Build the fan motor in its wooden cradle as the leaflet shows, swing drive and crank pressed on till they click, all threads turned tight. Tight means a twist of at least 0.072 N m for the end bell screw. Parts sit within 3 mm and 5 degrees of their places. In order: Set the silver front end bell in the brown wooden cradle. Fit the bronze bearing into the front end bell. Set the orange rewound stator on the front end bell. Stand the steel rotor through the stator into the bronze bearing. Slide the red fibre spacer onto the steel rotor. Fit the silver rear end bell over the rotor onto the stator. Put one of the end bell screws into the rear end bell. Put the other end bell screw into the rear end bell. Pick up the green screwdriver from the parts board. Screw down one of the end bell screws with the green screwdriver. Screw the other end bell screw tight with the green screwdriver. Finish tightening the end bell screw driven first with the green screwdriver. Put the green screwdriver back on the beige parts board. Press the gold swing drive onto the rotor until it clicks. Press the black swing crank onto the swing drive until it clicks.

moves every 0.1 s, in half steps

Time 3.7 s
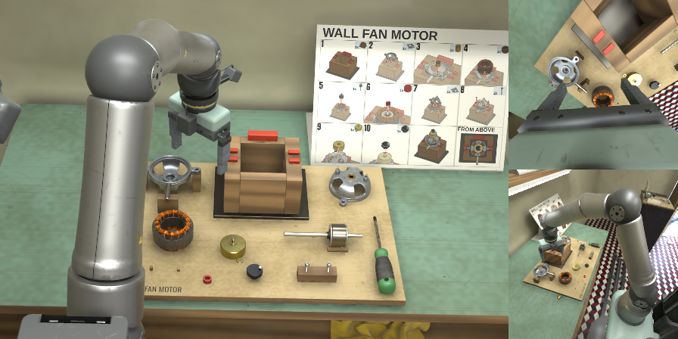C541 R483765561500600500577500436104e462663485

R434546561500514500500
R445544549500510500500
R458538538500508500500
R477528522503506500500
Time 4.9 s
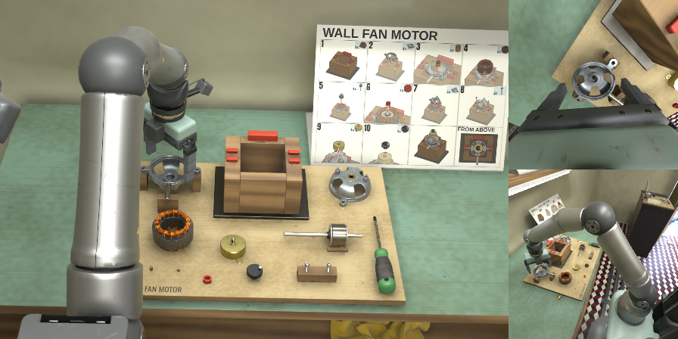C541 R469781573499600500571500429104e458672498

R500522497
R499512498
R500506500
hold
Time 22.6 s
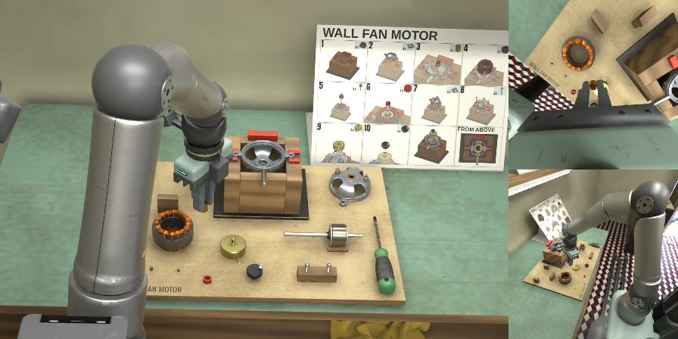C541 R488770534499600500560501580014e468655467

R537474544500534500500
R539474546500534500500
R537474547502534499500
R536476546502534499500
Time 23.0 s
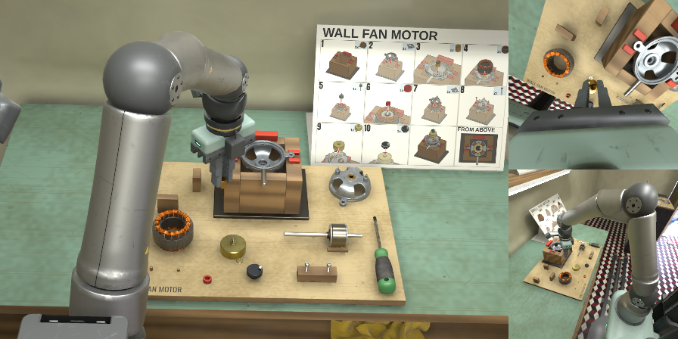C541 R497764546499600500581500559014e471658473

R536482546500534500500
R536490546500534500500
R537496544500534500500
R537496544500534500500
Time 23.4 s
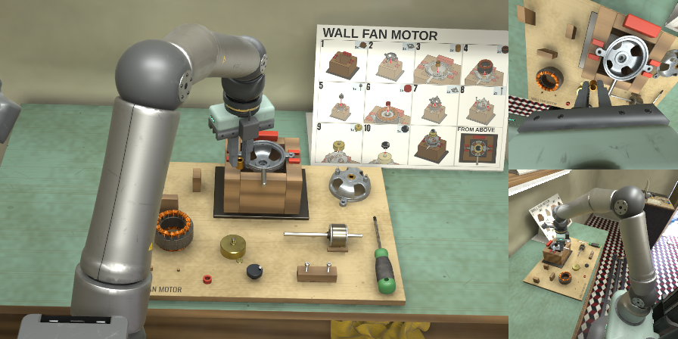C541 R505761556499600500594501535014e474662481

R537498547500534500500
R536498546500534500500
R533502543500534500500
R531508540502530499500
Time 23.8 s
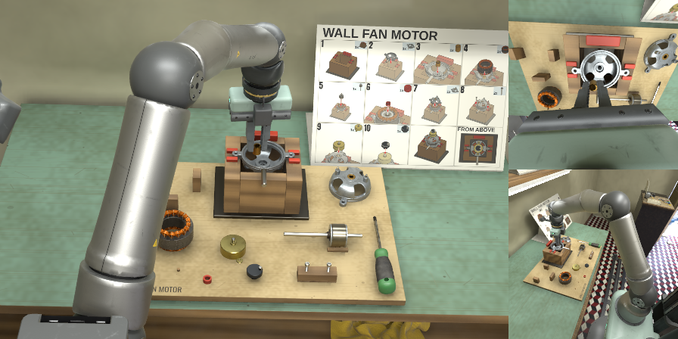C541 R512760565499600500599501513014e477669490

R521516524502518499500
R509522511500508500500
R504518505
R501514502
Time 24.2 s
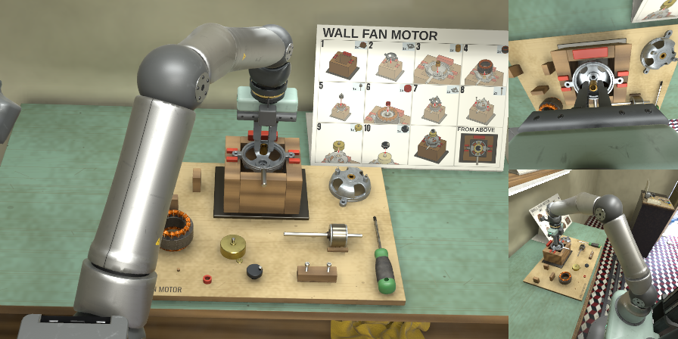C541 R516764570499600500600501500014e479672495

hold
hold
hold
R500504500
R499508498
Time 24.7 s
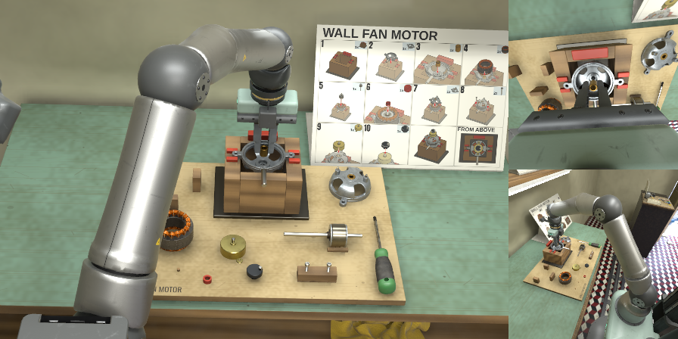C541 R516765570499600500600501501014e479673495

R499516498
R500522500
R500524500
R500522500
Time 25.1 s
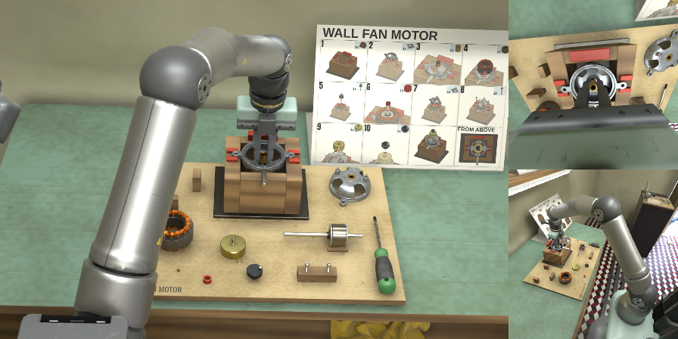C541 R516770569499600500600501501014e479674496

R500516500
R500510500
R500504500
hold
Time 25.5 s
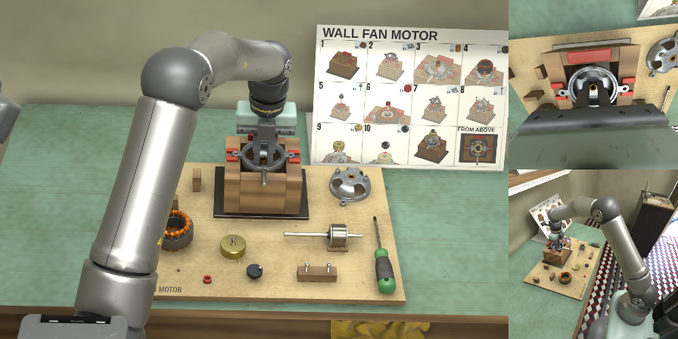C541 R516772569499600500600501501014e479674497

hold
R500502500500500500514
hold
hold
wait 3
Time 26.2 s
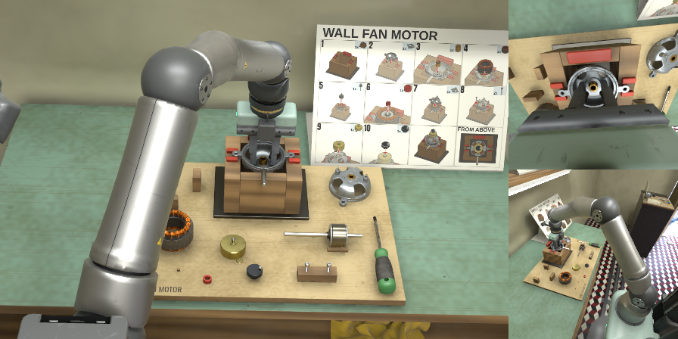C541 R516772569499600500600501501028e479675497

R500476500
R495456497
R476454481
R453464463500500500540
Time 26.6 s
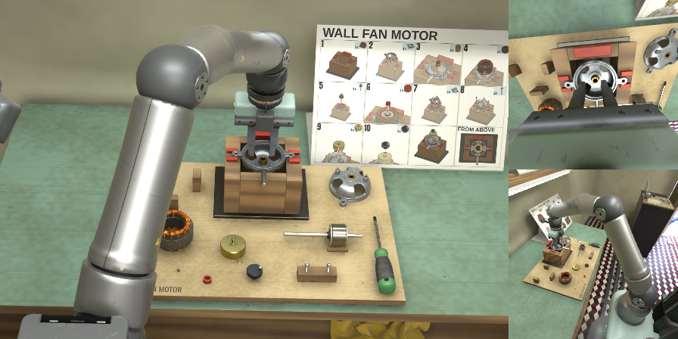C541 R514765568499600500600501501028e477671493

R436480449500500500540
R427498444500500500540
R424506441500500500532
R423506439
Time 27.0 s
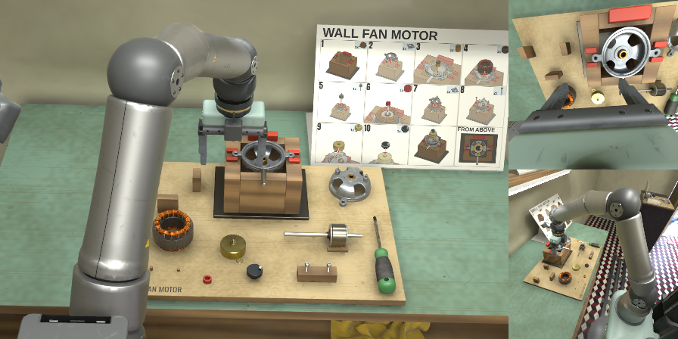C541 R500763557500600501600500500095e469661481

R424516441
R427528444497500500500
R431536446
R436540449
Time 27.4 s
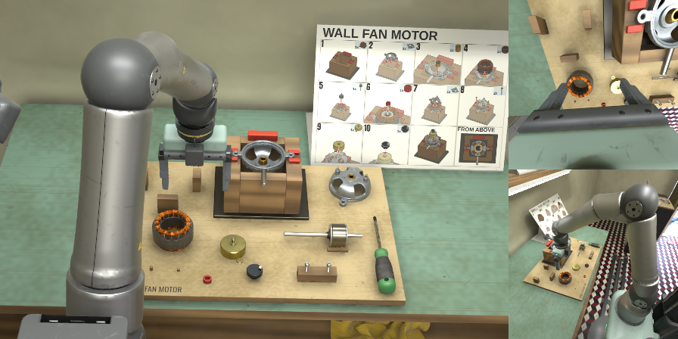C541 R482769543500600500600500500100e463657473

R450538459
R463534471
R480526485
R492516494
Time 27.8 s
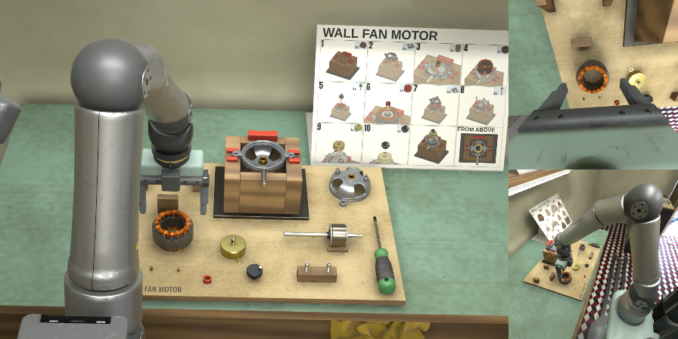C541 R473776536500600500600500500100e461656471

R499508498
hold
hold
R500500500
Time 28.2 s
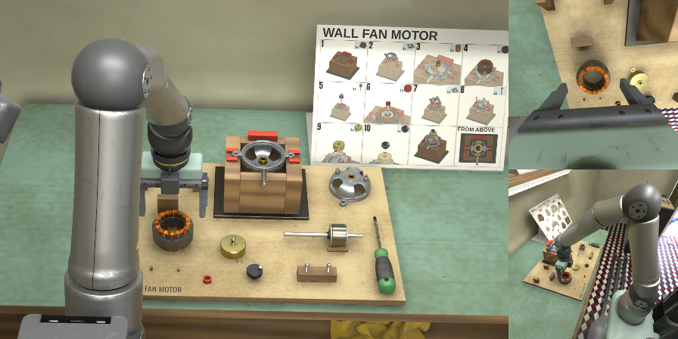C541 R473777536500600500600500500100e461656472

R500504500
R500520500
R500536497
R500540497
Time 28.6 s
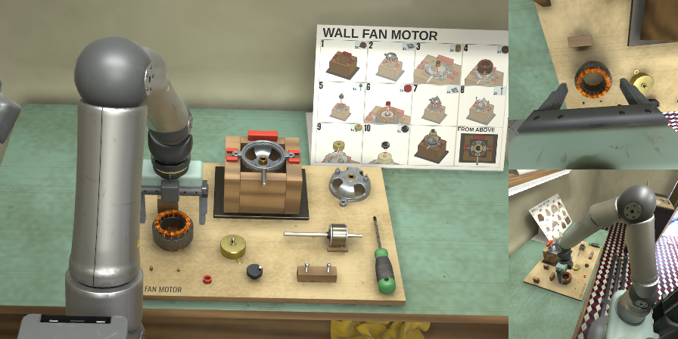C541 R473783536500600500600500500100e461657475

R500536500
R500530500
R500522500
R500512500
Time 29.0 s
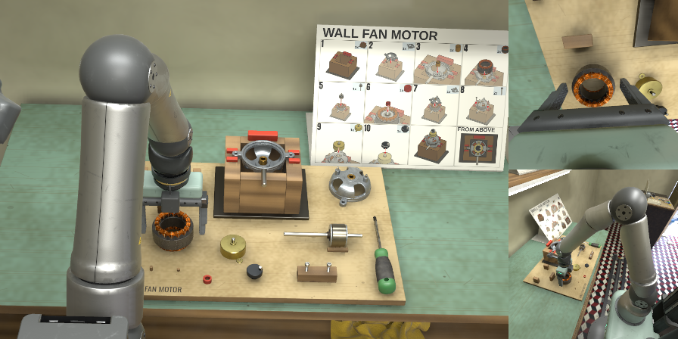C541 R473789536500600500600500500100e462660480

R500506500
hold
hold
R500500500500500500460
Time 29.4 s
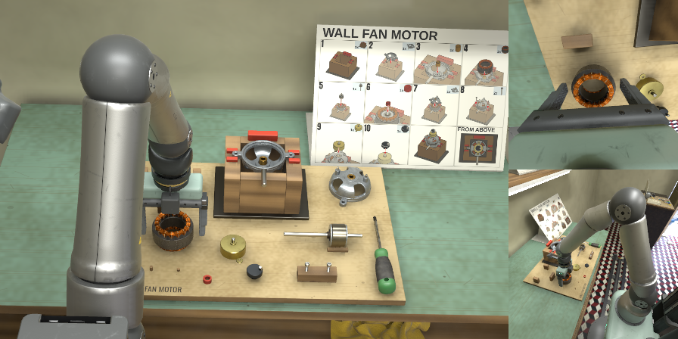C541 R473789536500600500600500500095e462660480

R500500500500500500460
R500500500500500500460
R500500500500500500490
R500500500500500500490
R500500500500500500490
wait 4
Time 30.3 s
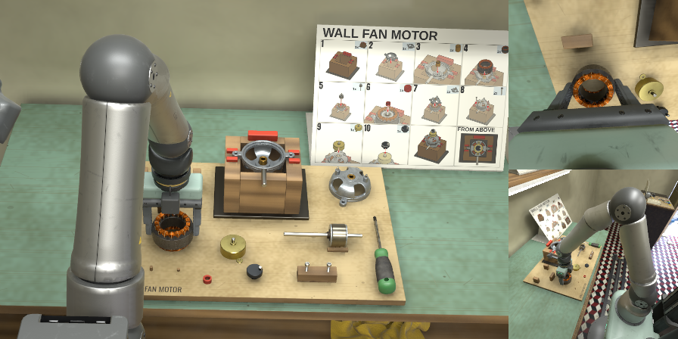C541 R473789536500600500600500501078e462660480

R501476502
R507450505
R523426518
R539412530
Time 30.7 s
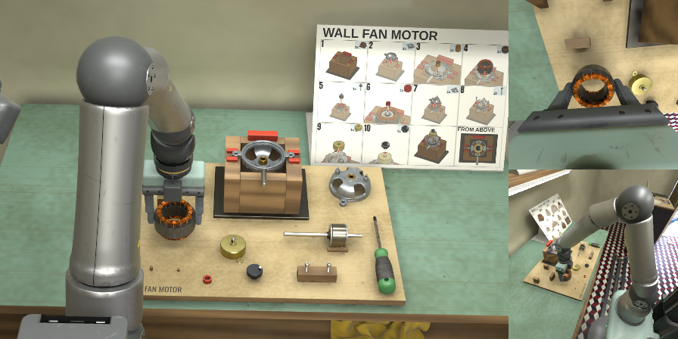C541 R474782537500600500600500501078e462658475

R548408538
R552414540
R557428546
R564442551
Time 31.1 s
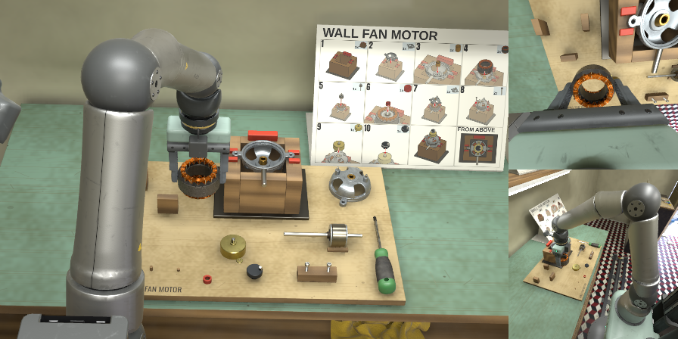C541 R487762547500600500600500501078e464657473

R573464556
R578478562
R581486565
R578486562
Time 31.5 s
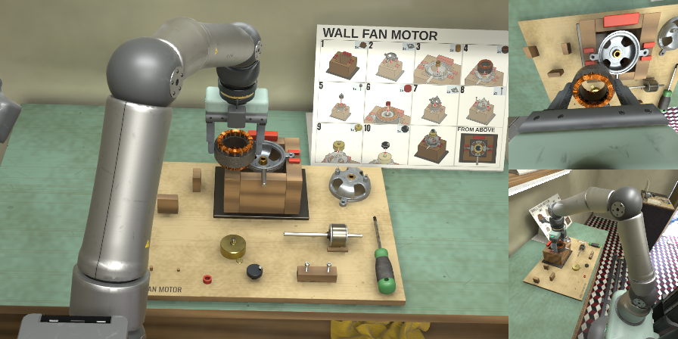C541 R504756560500600499600500501078e471663483

R567490551
R551496538
R529508522
R512516511
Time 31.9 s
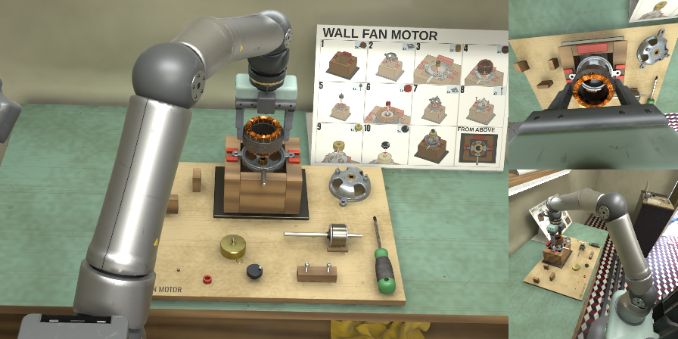C541 R515757569500600500600500500078e477670492

R503514503
R501508502
hold
hold
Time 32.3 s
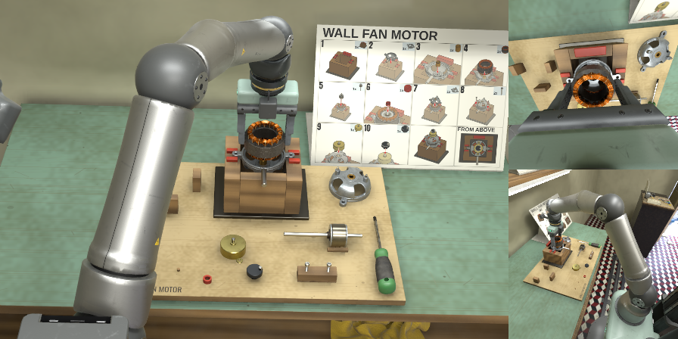C541 R516760569500600500600500500078e478671493

hold
hold
R499500498
R500506497
R500512500
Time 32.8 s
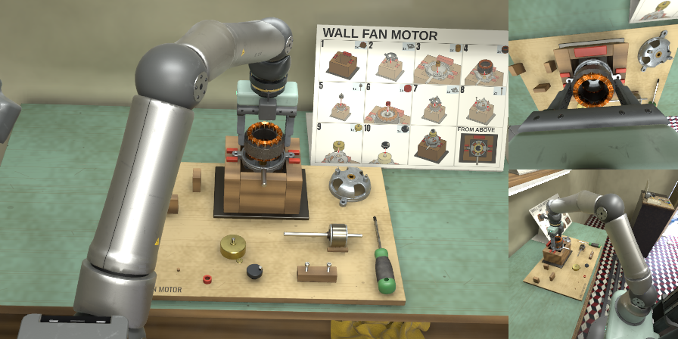C541 R516761569500600500600500500078e478671493

R500516500
R500516500
R500514500
R500510500
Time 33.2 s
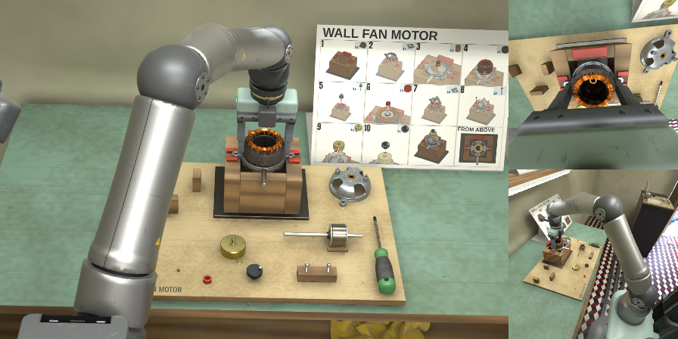C541 R516765569500600500600500500078e478672494

R499506498
hold
hold
hold
R500502500500500500512
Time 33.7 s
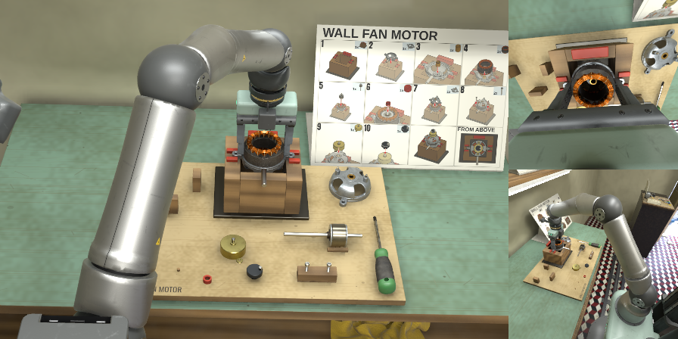C541 R516766569500600500600500500078e479672495

hold
hold
hold
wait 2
R500476500
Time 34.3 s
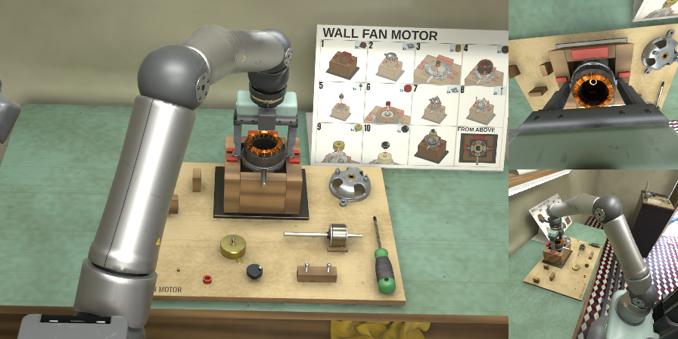C541 R516766569500600500600500500090e479673495

R502450499
R505434496500504503500
R509436495500510506460
R517462486499518508460
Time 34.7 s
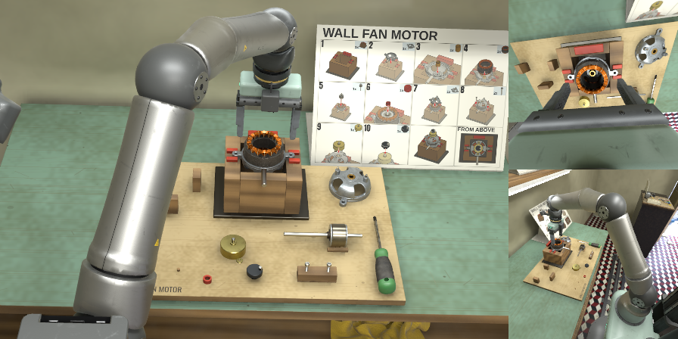C541 R517755569498600500600502498090e478670491

R524492479497526513460
R529506478497530515480
R529508478497532515500
R530508477496532517500
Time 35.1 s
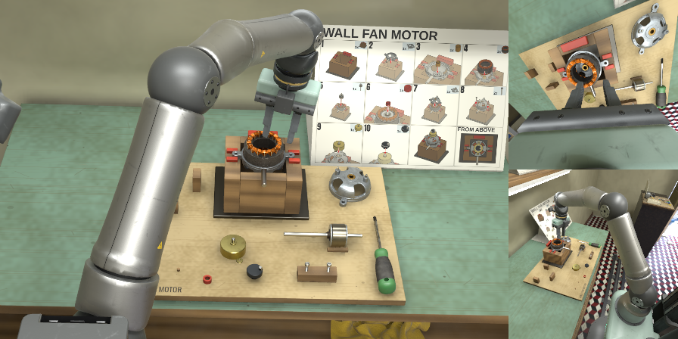C541 R523753564487599500596512475036e483671491

R529508478496530517500
R529510478494530515500
R529510476492530515500
R530512477492530515500
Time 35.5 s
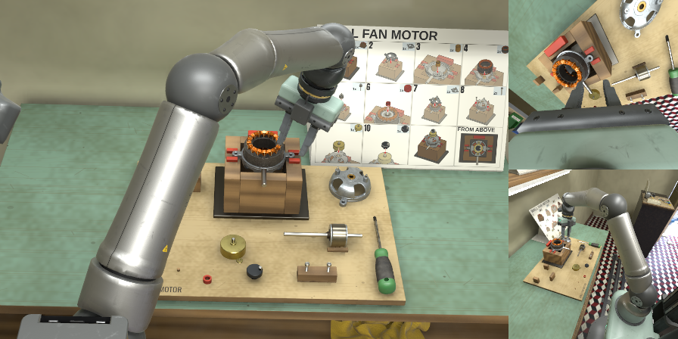C541 R529755559475597499585522452036e489674491

R530512477492530515500
R529514478492528515500
R529520478490528516500
R529522478487530516500
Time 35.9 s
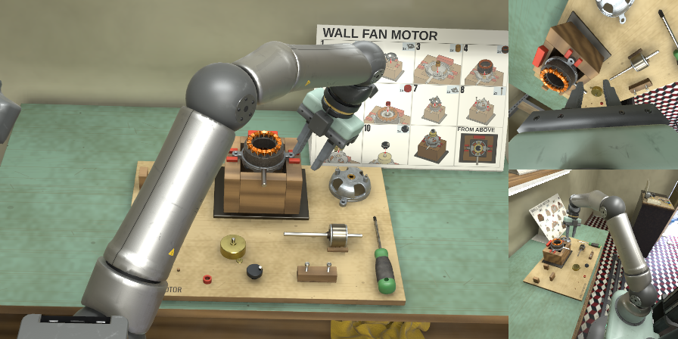C541 R536758554464593500569527433036e496678492

R530524477487528516500
R530524477489528515500
R529526476486528514500
R528524477484526516500
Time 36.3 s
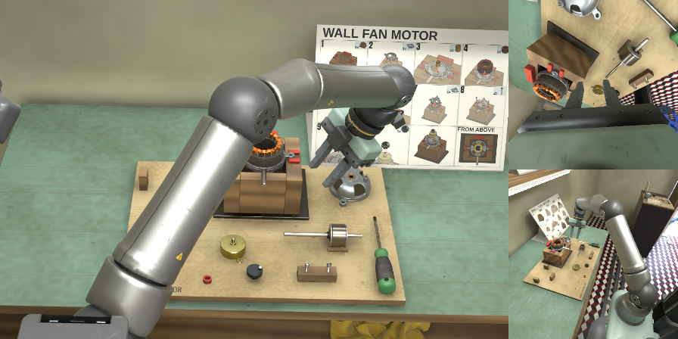C541 R542763549454589500552527419036e504685493

R529524478484526516500
R530524477484526516500
R529526478484526516500
R530526477483526514500
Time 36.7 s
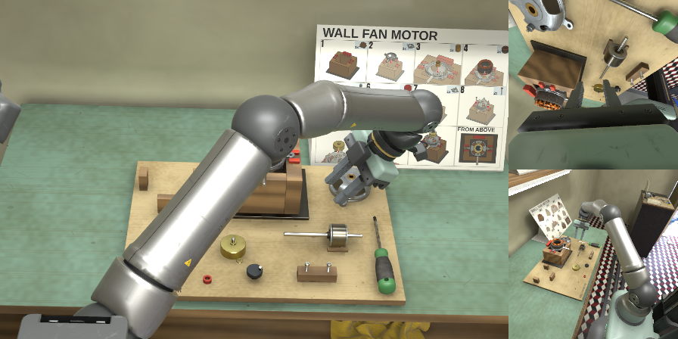C541 R548769544444583500531521407036e513693494

R530524477482526515500
R530524477480524517500
R529526478480522514500
R526530481482520513500
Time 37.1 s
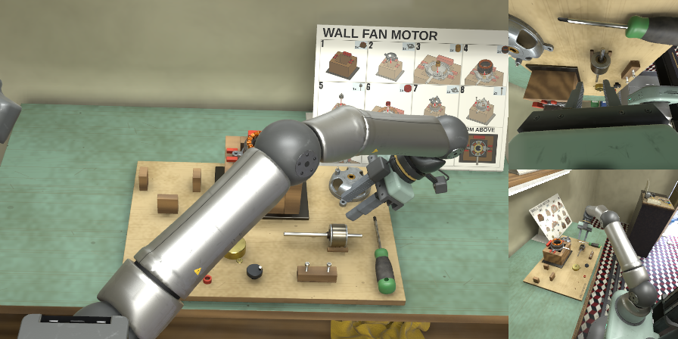C541 R556775539433575500509507401036e521704493

R523534484483518511500
R515530490491510508500
R505518496497504503500
R500508500
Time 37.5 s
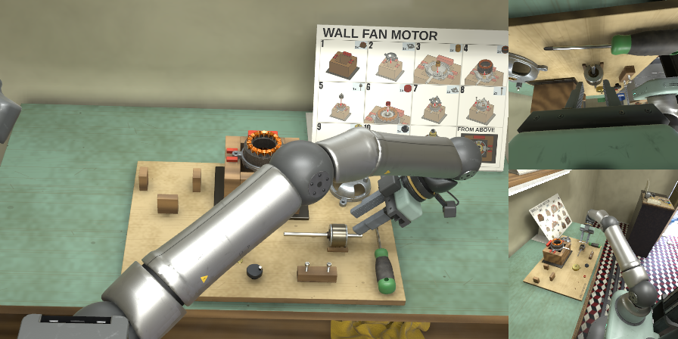C541 R559781536429570500500500400036e526712493

hold
hold
hold
R500522500500498500500
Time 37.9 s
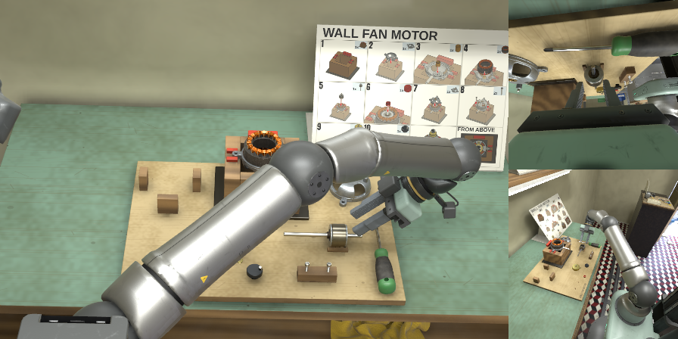C541 R559781536429571500500500400036e526713493

R500540497500496500500
R502540499
R500528500
R500518500
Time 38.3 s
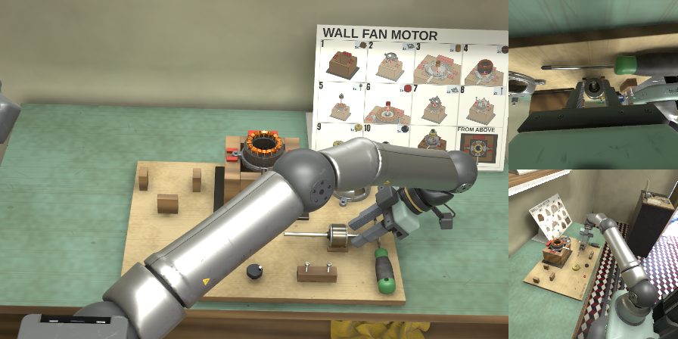C541 R559789536429570499502500400036e527717494

R500508500
hold
R500500500500500500464
hold
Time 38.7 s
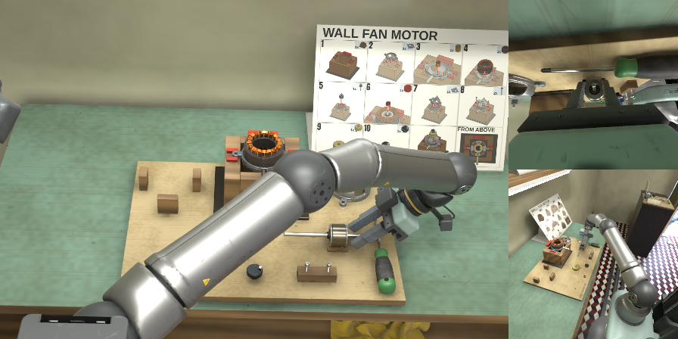C541 R559790536429570499502500400018e527718494

hold
hold
hold
hold
R498476501
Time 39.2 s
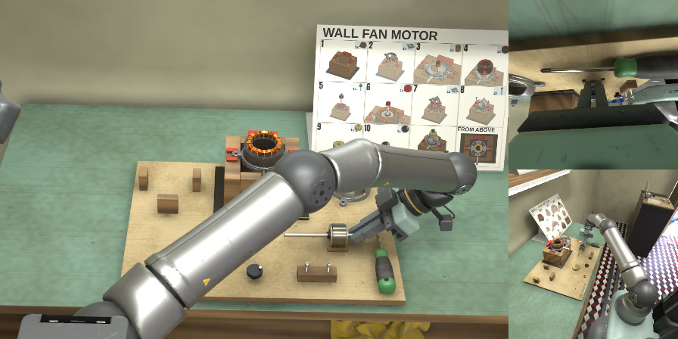C541 R559790536429570498502499400007e527718494

R497450503500500497500
R488424507501500489500
R477414516500500479500
R470410523500500472500
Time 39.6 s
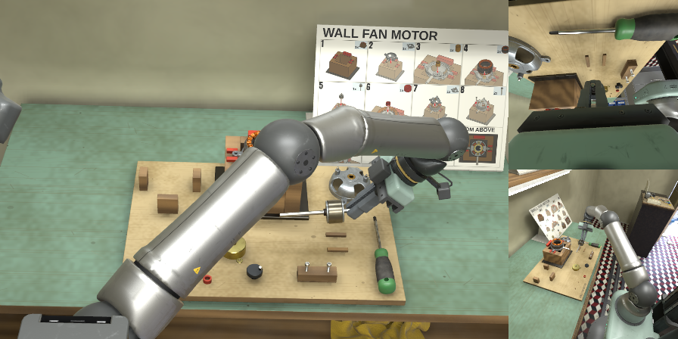C541 R555773539439579499502500400007e520703494

R468416524500500469500
R469416526501500467500
R468416524500500466500
R468420524500500466500
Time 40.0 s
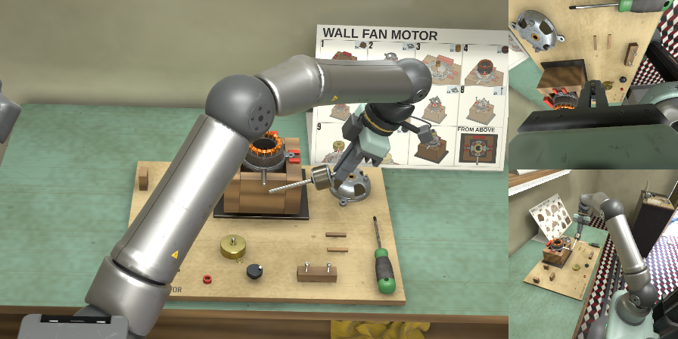C541 R549755544462593499501500400007e502683493

R468428524500500469500
R469440526500500469500
R469448526501500467500e425460492
R468452527501500467500e429464490
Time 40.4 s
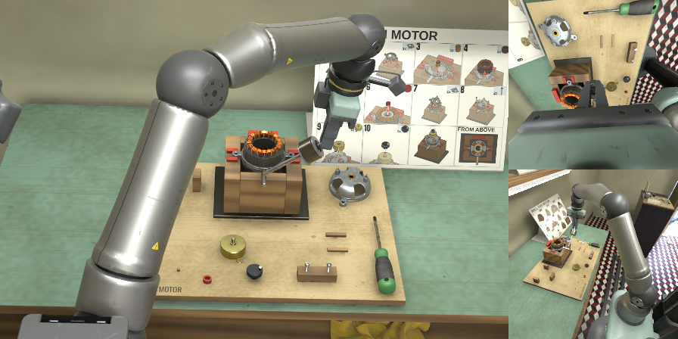C541 R542743550487599500501500400007e485671490

R467452525500500466500
R470452523500500466500
R468452524501500467500
R469452526501500467500
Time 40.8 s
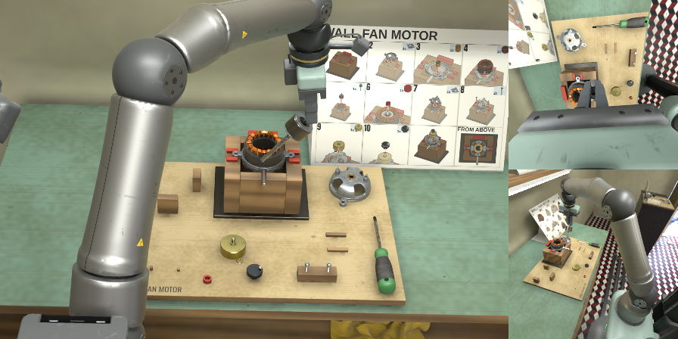C541 R535733555514599500501500400007e471665486

R468454527500502466500
R467462525500502466500
R468470524500500469500
R468478524500500469500
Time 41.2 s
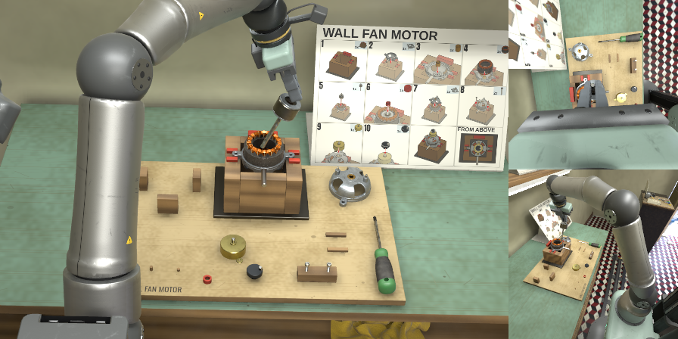C541 R529726560536593500501500400007e460662484

R467482525500500466500
R467486526500500466500
R467488525500500466500
R468500524501500467500
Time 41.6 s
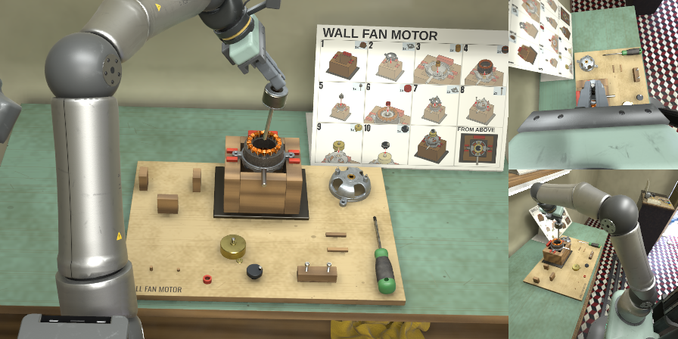C541 R522723566559581500500500400007e449663484

R470512520502500472500
R482532513501500483500
R494548505499500493500
R500542500
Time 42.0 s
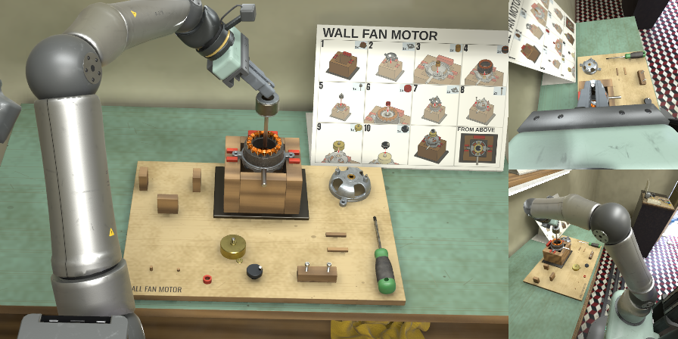C541 R517730569570571501500501400007e442666488

R499528498
R499518498
R500512500
hold
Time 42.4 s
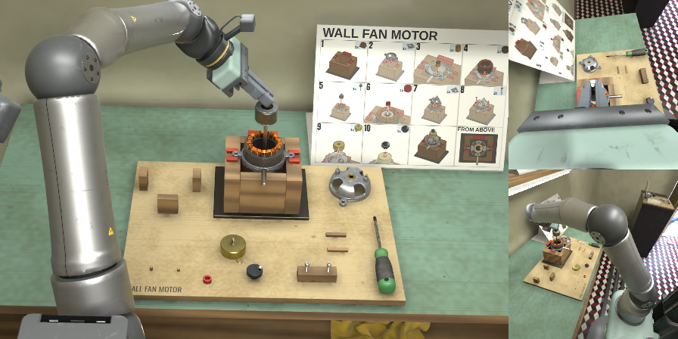C541 R517735569570571501501501400007e442667489

hold
R499498498
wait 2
R499502498
R500506497
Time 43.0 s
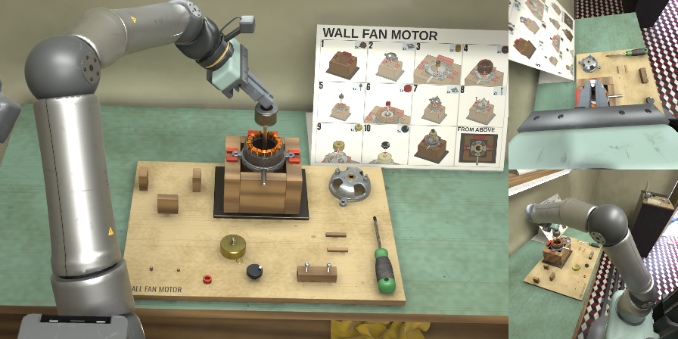C541 R517736569570571501501501400007e442667489

R499512498
R499514498
R498512501
R500506500
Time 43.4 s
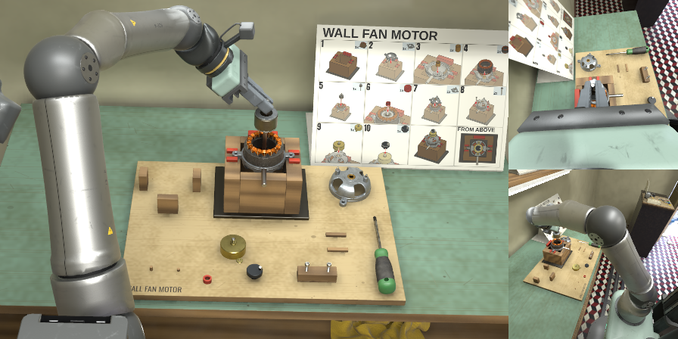C541 R517739569570571501501501400007e441667490

R500502500
hold
hold
R499516498
R499534498
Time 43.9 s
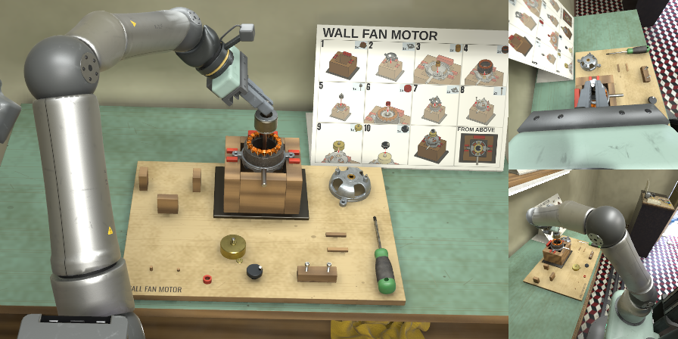C541 R517739569570571501501501400007e441668491

R500540500
R500536500
R499534498
R499532498
